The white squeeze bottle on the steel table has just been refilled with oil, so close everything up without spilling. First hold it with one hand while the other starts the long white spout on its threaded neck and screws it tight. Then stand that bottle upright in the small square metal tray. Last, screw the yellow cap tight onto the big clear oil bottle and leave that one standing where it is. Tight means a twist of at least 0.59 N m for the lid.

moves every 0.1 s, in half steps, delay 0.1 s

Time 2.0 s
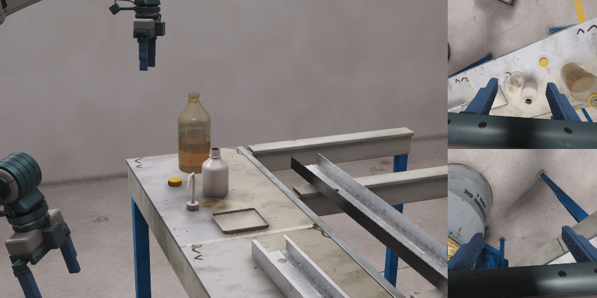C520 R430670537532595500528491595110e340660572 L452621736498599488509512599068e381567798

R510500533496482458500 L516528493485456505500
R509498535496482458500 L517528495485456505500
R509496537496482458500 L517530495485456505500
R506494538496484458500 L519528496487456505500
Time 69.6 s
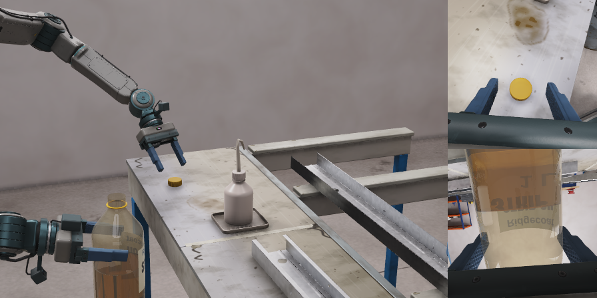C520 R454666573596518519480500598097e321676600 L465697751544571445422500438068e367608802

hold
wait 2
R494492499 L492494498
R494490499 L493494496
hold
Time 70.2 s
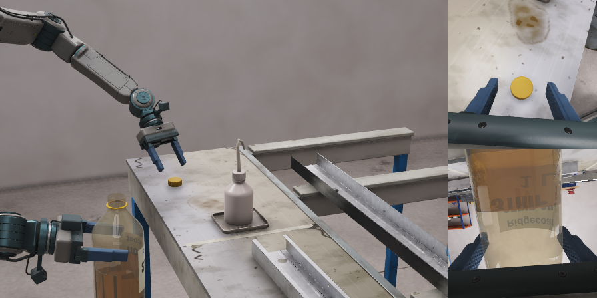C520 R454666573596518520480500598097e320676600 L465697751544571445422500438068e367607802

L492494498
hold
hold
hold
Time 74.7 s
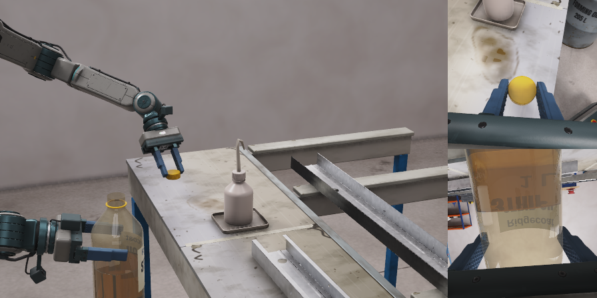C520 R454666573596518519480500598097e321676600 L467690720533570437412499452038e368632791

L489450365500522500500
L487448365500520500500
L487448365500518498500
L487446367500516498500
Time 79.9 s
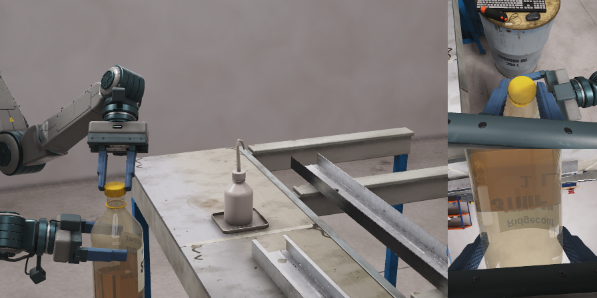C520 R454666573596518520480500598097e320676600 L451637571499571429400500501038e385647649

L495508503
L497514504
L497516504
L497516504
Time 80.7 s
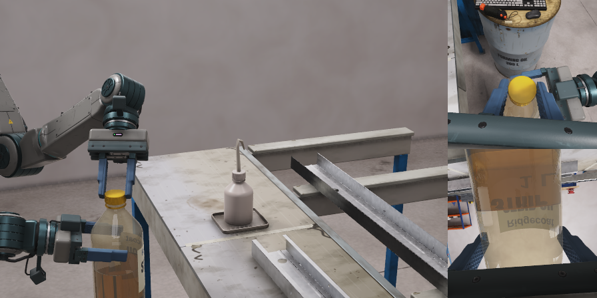C520 R454666573596518520480500598097e320676600 L450641571499571429400499501038e384648650

R495492503500492498500 L497498504500508498500
R497492505500482498500 L495498503500518498500
R497492505500470498500 L495498503500530498500
R497492505500462500500 L496498501500538500500
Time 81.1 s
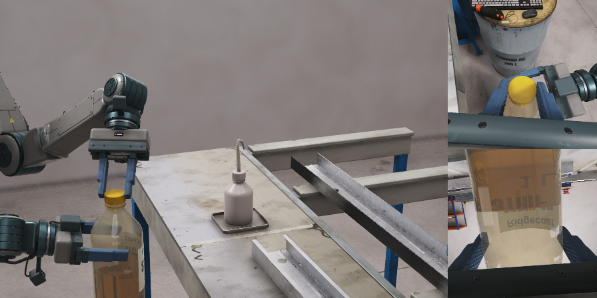C520 R454666574595517528472500596097e321676596 L450641571493571430400500510038e387647651

R495494505500458500500 L496498501500542500500
R495492505500458500500 L495498503500542500500
R494492507498458498500 L493498505500542500500
R492490507498458498500 L493496505500544500500
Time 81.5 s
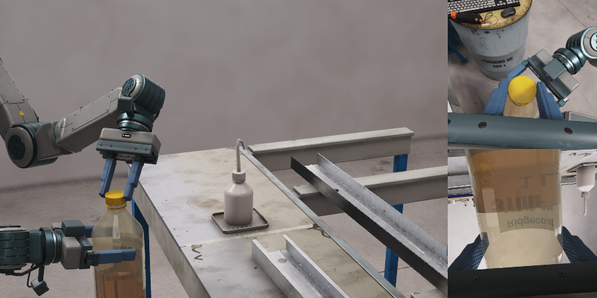C520 R454666574585518550449499586097e326672585 L450641571476571433406500534038e394641652

R492490507500456498500 L493496505500544500500
R492490507500456498500 L493496505500544500500
R495492505500456498500 L493498505500542500500
R495492505500458498500 L495498505500544500500
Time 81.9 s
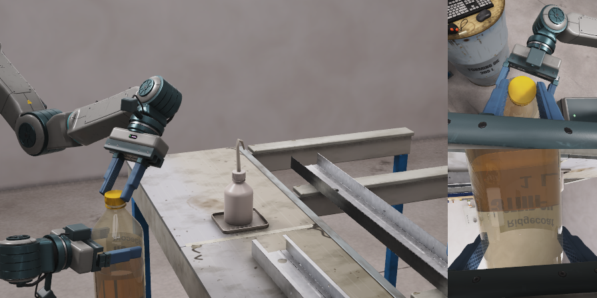C520 R453666575569518570429499570097e333666576 L450641571460571442418500557038e400633651

R493492505500458498500 L493498505500544500500
R492490507500458498500 L493496505502542500500
R492490507500462498500 L492496507502538500500
R493488505500470498500 L492496507500530500516
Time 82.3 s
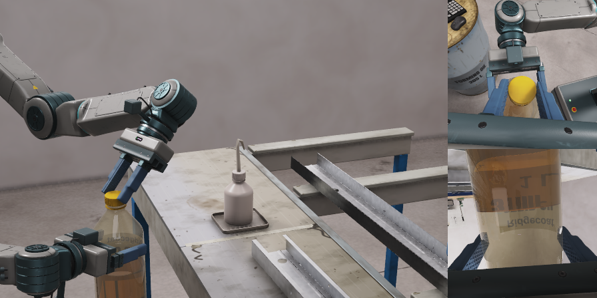C520 R452666575550517585414499550097e343656569 L450641571447571454434500575038e406621649

R493490503500482500500 L492496507500520500500
hold
R495490503
hold
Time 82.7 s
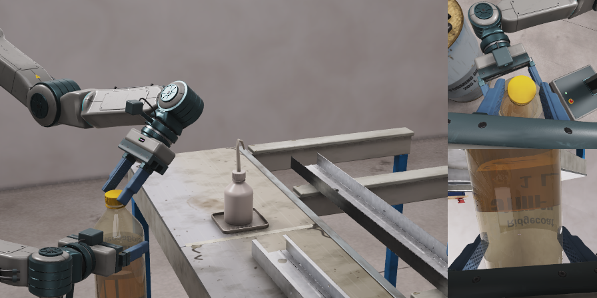C520 R452665575543517589410499543097e347652567 L449641572443571459441500581054e407616648

hold
L497496504500498500500
R498496502500508498500 L497496504500490500500
R500496502500518498500 L497496504500482500500
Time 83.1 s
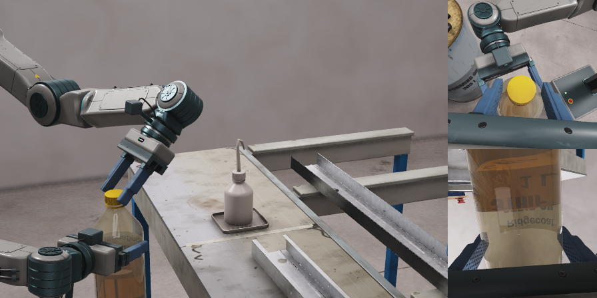C520 R452665575543517588410499544097e346652568 L449641571444571458440500580054e407617648

R500496502500530500500 L495496503500472500500
R498494502500536500500 L496494501498464500500
R498492502500540500500 L496494501498458500500
R498492502500542498500 L495494503498456500500
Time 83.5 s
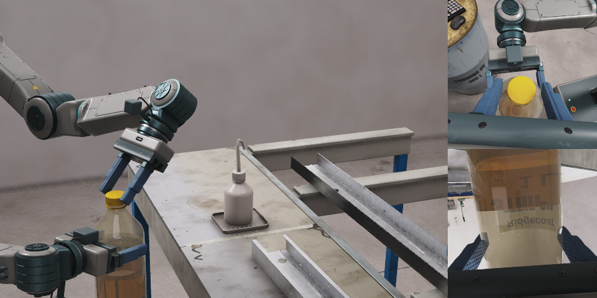C520 R453666575560518578421500561097e338661572 L450641571453571448426500567054e403627650

R500492500502542498500 L498494502500456500500
R500492500502544498500 L498496502500458500500
R500492498502542498500 L498496500500458500500
R498494498500544500500 L498496502500458500500
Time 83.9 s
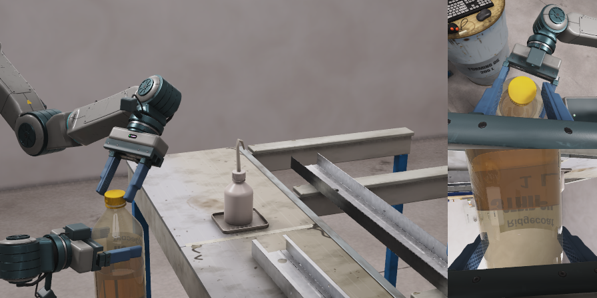C520 R453666574578518560439500579097e329669580 L450641571468571437411500546054e397637652

R498492498500542500500 L498496502500456500500
R498492500500542498500 L499496504500456500500
R498490500502542498500 L500496502498456500500
R498492500502542498500 L500496502498458500500
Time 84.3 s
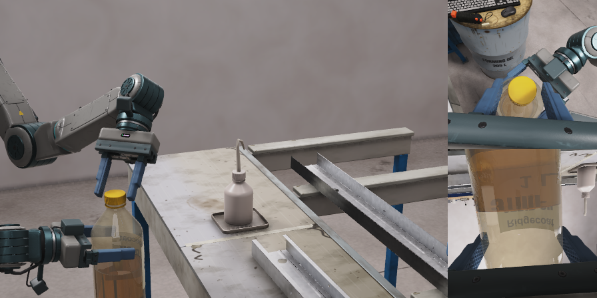C520 R454665574590518539461501592097e323674590 L450641571485571431402500521054e390644651

R498492500502538498500 L500496502500464500500
R496492499500530498500 L500496502500470500500
R498492500500518498500 L498496502500482500500
hold
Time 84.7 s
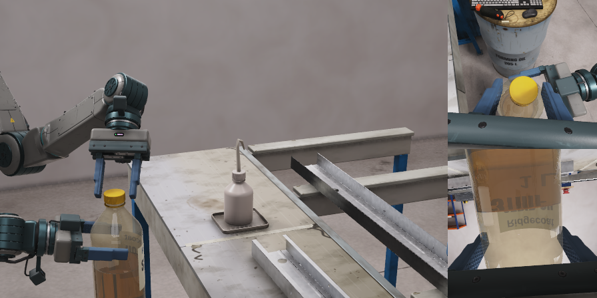C520 R453665573596517521479500598097e320676600 L450641571498571429400500503054e384648650

R498494502
L498496502500500500460
L496496501500500500460
L495494503500500500460
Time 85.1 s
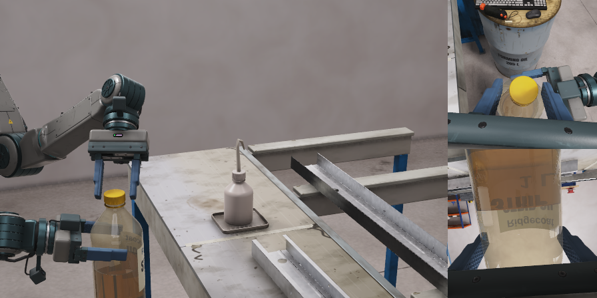C520 R454665573596517520480500598097e320676600 L451641571499571429400499501049e384648650

L495494503500500498460
L497496504500500498490
L497496504500500498490
L497496504500502500490
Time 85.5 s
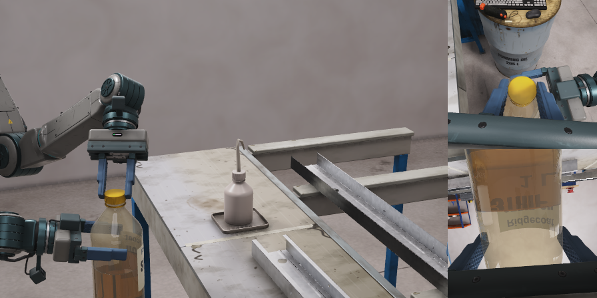C520 R454665573596517520480500598097e320676600 L450641571499571430400500501038e384648650

R497494504500492500500 L497496504500508500500
R497494504500484500500 L495496503500518500500
R497494505500472500500 L495496503500528498500
R497494505500464500500 L494496501500536498500
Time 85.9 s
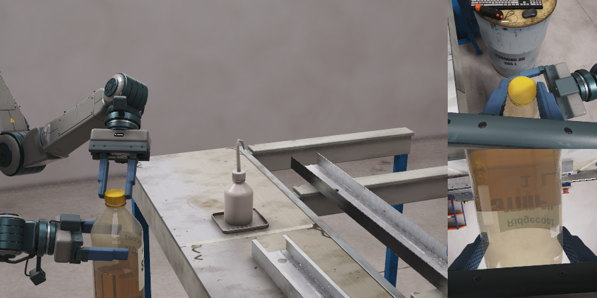C520 R454665573595517527472500596097e321676596 L450641571493571430400500510038e387647651

R495494505500458500500 L494496501500542500500
R495494505500456500500 L493496503500544500500
R494494507498456498500 L493496505500544500500
R494492507498456498500 L493496505500544500500
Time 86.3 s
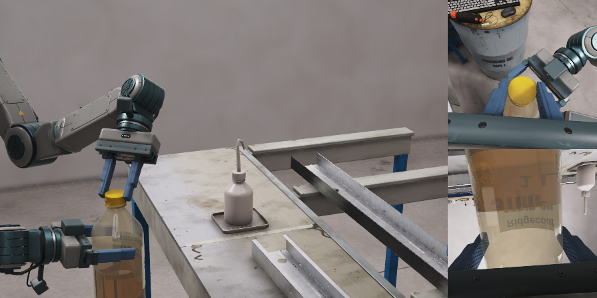C520 R454666574585518550449500586097e326672585 L450641571476571434406500534038e394641652

R494492507500458498500 L492494507500544500500
R492492507498458498500 L493494505500544502500
R492492507500458498500 L493496505500542502500
R493492505500456498500 L493496505500542502500
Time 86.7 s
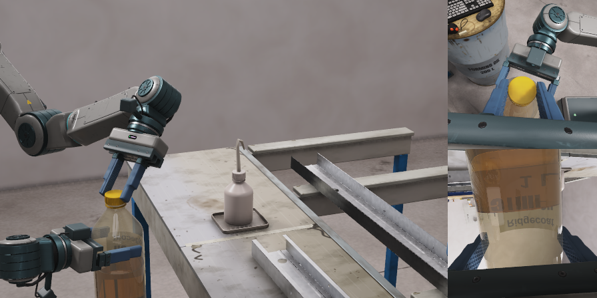C520 R453666575569517570429499570097e333666576 L450641571460571442418500557038e400633651

R495492505498456498500 L495496505500542500500
R495492505498458498500 L495496505500542500500
R493492505498464498500 L494494507500538502500
R493492505500470500500 L492494507500532502516
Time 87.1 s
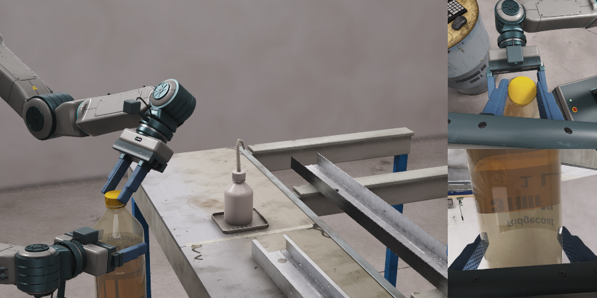C520 R453666575550517585414500551097e343656569 L450641571447571453434501575038e406622649

R493492505
R495492505500490498500
hold
R495492503
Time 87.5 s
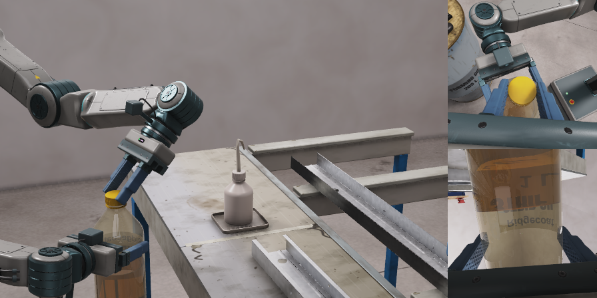C520 R452665575542517589410500543097e347651567 L449641571443571458441501580051e407617648

hold
R495494503500502500500
R498494502500510500500 L497498504500492500500
R498494502500518500500 L497496504500484500500
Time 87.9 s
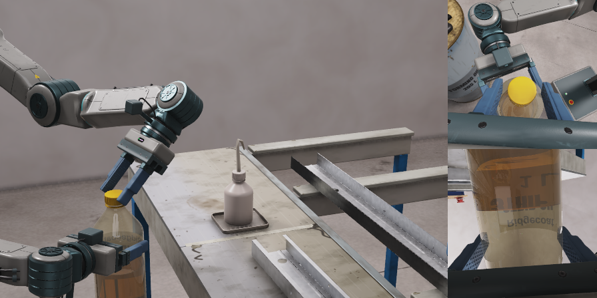C520 R452665575543517588410500544097e346652568 L449641571443571457440500580054e407617648

R500492502500530500500 L495496503500472500500
R498494502500536500500 L495494503500464500500
R500492502502542498500 L495496503500458500500
R498492500502542498500 L495496503500456500500
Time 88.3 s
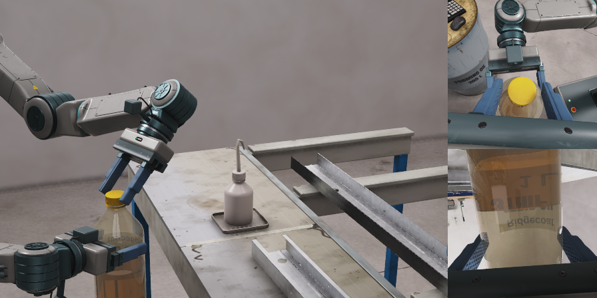C520 R453665575560518578421500561097e338661572 L449641571453571448426500567054e403627650

R500492500502542498500 L498496502500456500500
R500494498502542500500 L500496502500456500500
R500494498502542498500 L500496502500458500500
R498494498500544498500 L498496502500458500500
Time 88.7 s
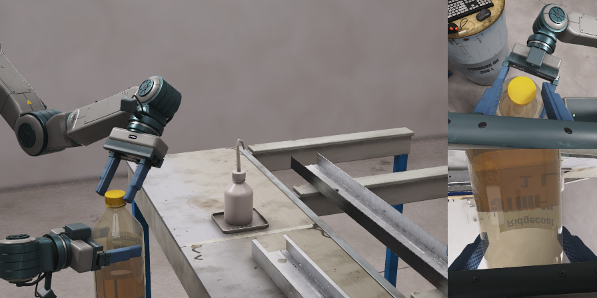C520 R453666574578518560439500579097e329669580 L450641571468571437411500545054e397637652

R498492500500544498500 L498496502500458500500
R498492500500544500500 L498496502498456500500
R498492500502542500500 L500496502498456500500
R498492500502542498500 L500496502500458500500
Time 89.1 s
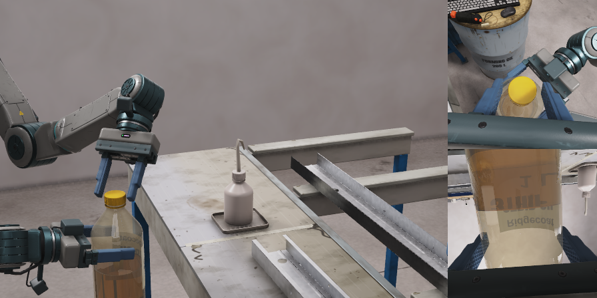C520 R453665573591518538461500592097e323674591 L450641571485571431402500521054e390645652

R498492500502536498500 L500496502500464500500
R498494500500530498500 L500498502500470498500
R498492500500518498500 L498498502500482498500
hold
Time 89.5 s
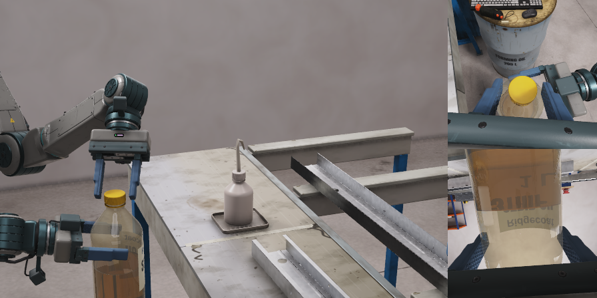C520 R454665573596517520479500598097e320676600 L450641571498571429400500503054e384648650

L497496504500496500500
L497496504500500500460
L497496504500500500460
L497496504500500500460
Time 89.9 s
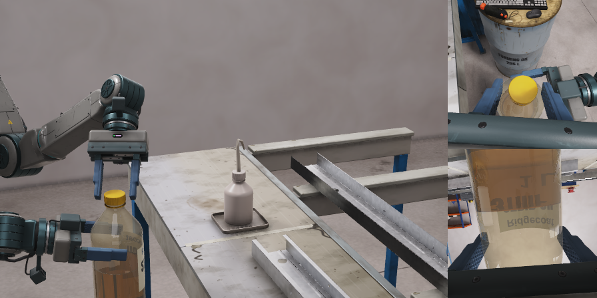C520 R454665573597517520480500598097e320676600 L451641571499571430400500501054e384648650

hold
L495494503500500500461
hold
L496496501
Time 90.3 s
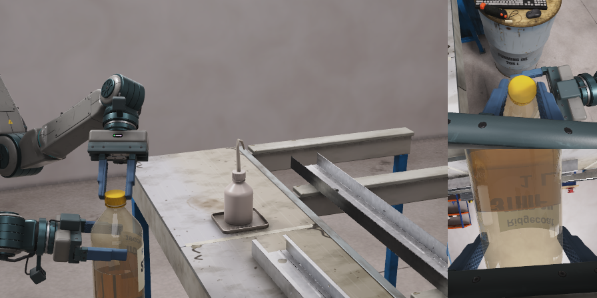C520 R454665573597517520480500598097e320676600 L450641571499571430400500501038e384648650

R497494504500492500500 L496496501500508500500
R497494505500484500500 L496496501500518500500
R497494505498472500500 L495496503498528500500
R496496507498464500500 L495498503498536500500
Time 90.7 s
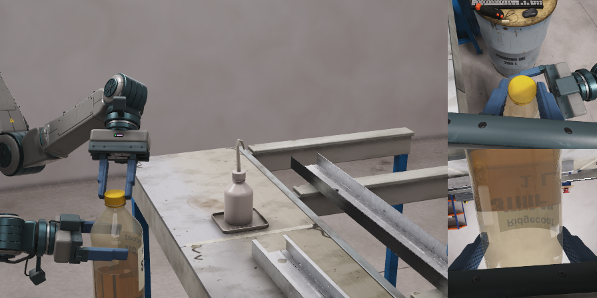C520 R454665573595517527473499596097e321676596 L450641571493571430400500509038e387647651

R496496507498460500500 L494496501498540500500
R494494507500458500500 L494496501500542500500
R494494507498458498500 L491494502500542500500
R494492507498460498500 L491494502500540500500
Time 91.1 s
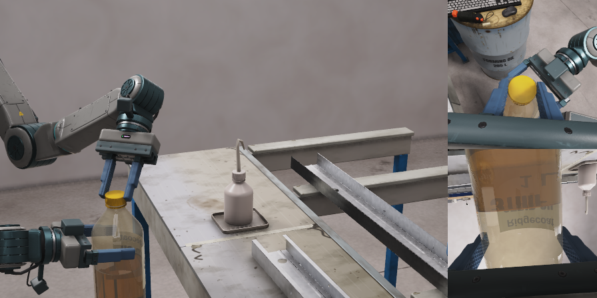C520 R453666574585517549450499587097e325672585 L450642571477571434405500533038e393642652

R495492505498472498500 L493494505500528500500
L493494505500516502500
hold
hold
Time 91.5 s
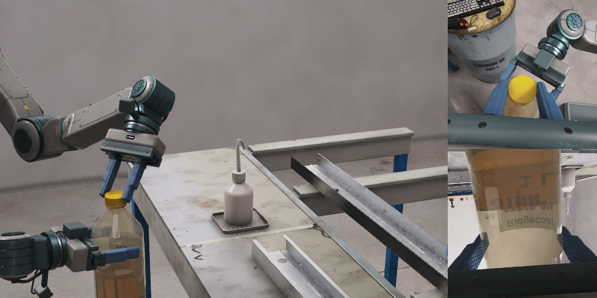C520 R453665574580517558441500581097e328670581 L450642571470571436410501543038e396639652

hold
R497494505500482500500 L495496503500518502500
R497496505500470500500 L495496503500530502500
R497494505498464500500 L495496503500538502500
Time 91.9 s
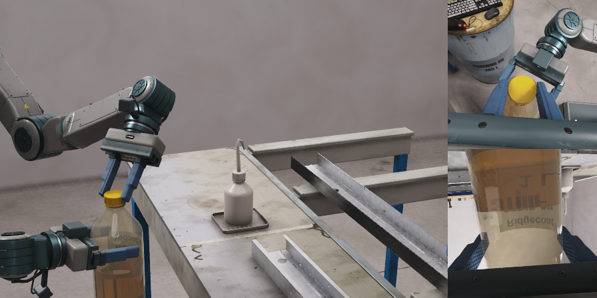C520 R453665575576517563436499577097e330668579 L450641571466571438412501548038e398637652

R495494505498466498500 L495496503502534500500
L493496505502524500500
L491494504500514500500
hold
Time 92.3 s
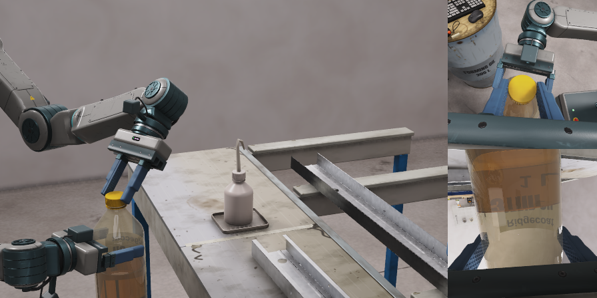C520 R453666574568517572427500569097e334665575 L450642571459571443419500559038e401632651

hold
hold
hold
hold
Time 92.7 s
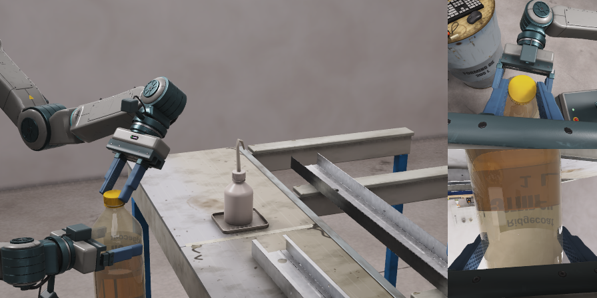C520 R453665575568517572427500569097e334665575 L449641571458571443419500559038e401632651

R499496504
R501496506 L495496503
hold
R498496508 L493496503
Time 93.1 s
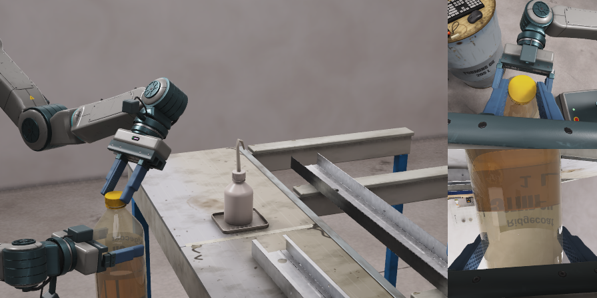C520 R453666575568517572427500569097e334665575 L450642571459571443419500559038e401632651

hold
hold
R497496505500494502513
hold
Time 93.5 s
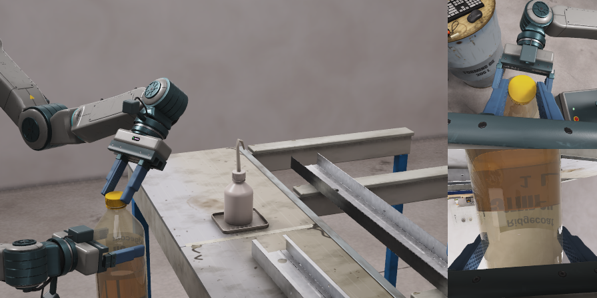C520 R453666575568517572427500569097e334665575 L450642571459571443419500559038e401632651

hold
R497496505498494500500
R497498505
hold
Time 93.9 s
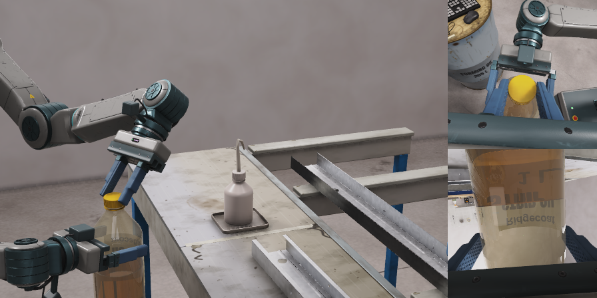C520 R454665575566517573426500567110e335664575 L449642571456571445421499561038e401631651

R491498496
R481498486
R466496468
R449496453
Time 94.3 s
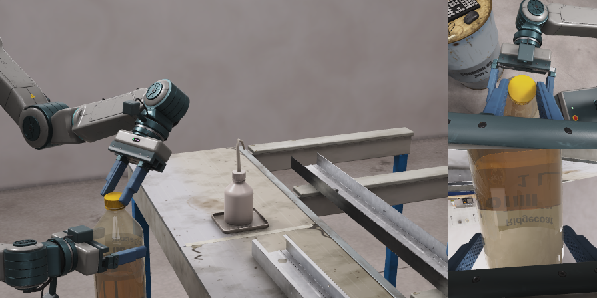C520 R452666573566517573425500567110e334664573 L450642571457571444421500561038e401631651

R437496438 L500492510
R433496431 L508492522500496500500
R438496434 L521494545500492500500
R447496448 L540496574500486500500
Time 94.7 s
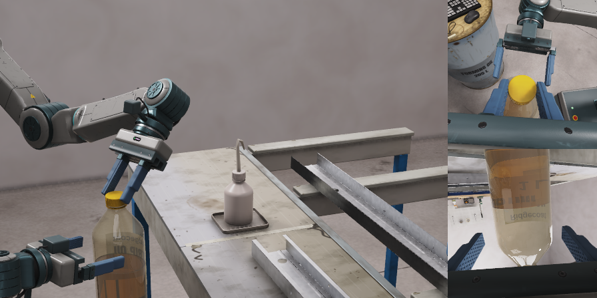C520 R441666561566517573425500567110e326666565 L451642573458571444420500560038e402632652

R464496466 L553498599498482500500
R481496486 L561496617498480500500
L562498625498478500500
L559496627500478500500
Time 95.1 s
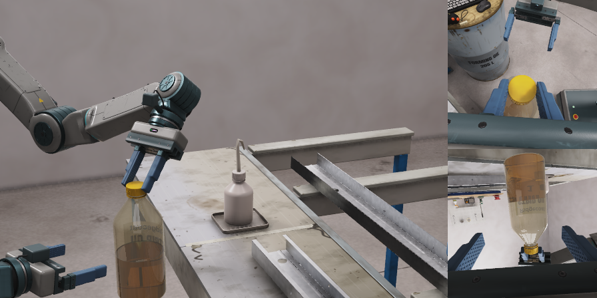C520 R437666556566517573425500567110e322666562 L461643591465571439414500550038e406638665

L553496628500480500500
L549494627500482500500
L545494628500482500500
L542494629500482500500
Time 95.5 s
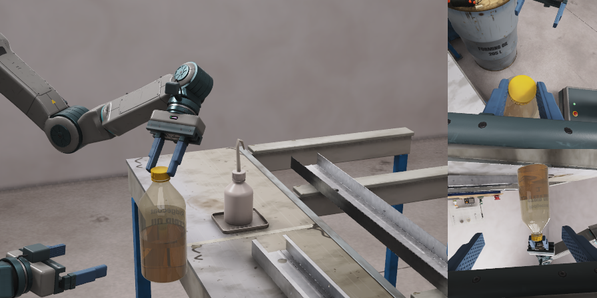C520 R437666557566517573425500567110e322666562 L470643612472571435408500540038e410643681

L540494633500484500500
L535492634498486500500
L531488635498488500500
R496496501 L525486636500490500500
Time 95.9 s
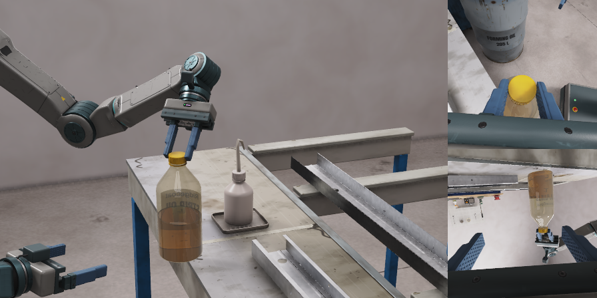C520 R437666557566517574425500567110e322666562 L478643635478571433405500531038e413645700

L519484635500492500500
L515484636500492500500
L511484635500494500500
L506482636500494500500
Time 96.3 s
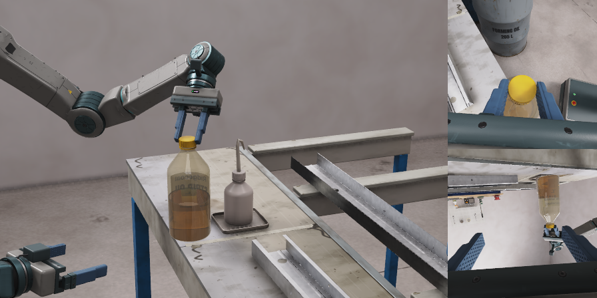C520 R437666557566517574425500567110e322666562 L481642658482571432404500526038e414644719

L502484635500496500500
L500486637500494500500
L498488636
L498492638500494500500
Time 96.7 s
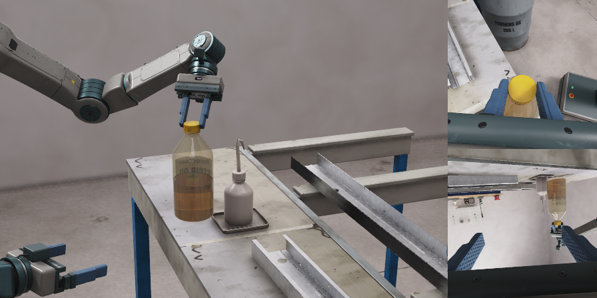C520 R437666557566517574425500567110e322666562 L482640681484571431403500523038e411640739

L496498636500494500500
L494502636500492500500
L495504634500490500500
L494504636500488500500
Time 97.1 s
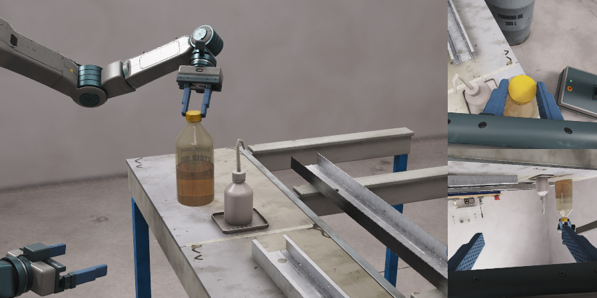C520 R437666557566517573425500567110e322666561 L482642705486571431402500519038e406635758

L494502636500486500500
L494500636500486500500
L494496636500484500500
L495492634500484500500
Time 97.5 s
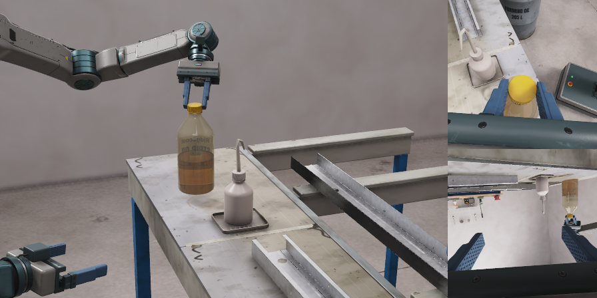C520 R437666557566517573425500567110e322666561 L482643725491571430401500512038e400629770

L492490635500482498500
L492488635500480498500
L492488635500480500500
R494496499 L490490635502478500500
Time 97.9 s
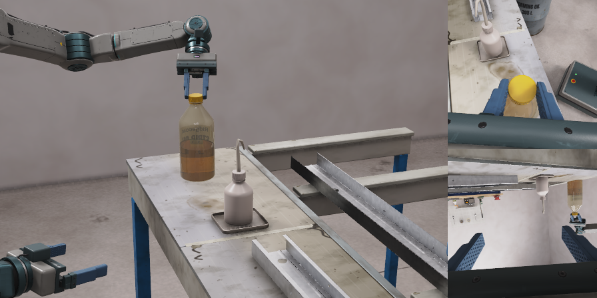C520 R437666557566517573425500567110e322666561 L482643749499571429400500501038e393619783

L487496632502478500500
L486506624502478500500
L486514607500482500500
L486522579500486500500
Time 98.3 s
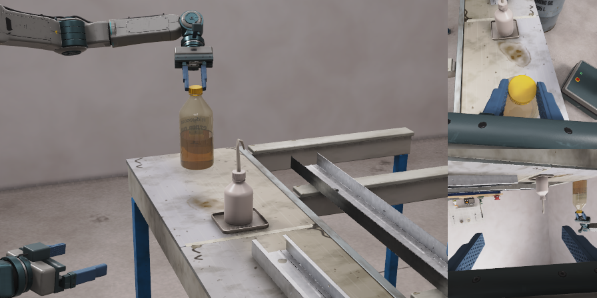C520 R437666557566517573425500567110e322666561 L481644774509571430401499487038e387608792

L488528547
L490526520
L493518505
L492508498
